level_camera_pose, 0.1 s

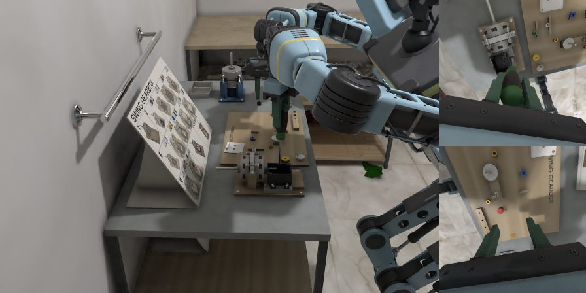R 134 594 1320, 0 100 0, -100 0 7, 52. L 140 533 1030, 1 100 0, 55 0 84, 33. Base. Camera 721, -2 51 86, 100 3 0
R533649580500600500400500507052 L535633507501600500555500584033 B500500500

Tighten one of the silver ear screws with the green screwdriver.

L535634507500600499587500549000
